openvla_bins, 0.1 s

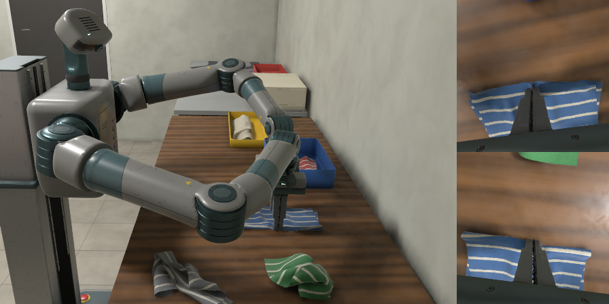R 144 213 1254, -2 90 43, -100 -2 0, 3. L 144 171 1355, -2 95 32, 100 2 0, 2. Base. Camera 676, 2 -93 -37

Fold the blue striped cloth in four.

128 128 128 128 128 128 0 128 128 128 128 128 128 0 128 128 128
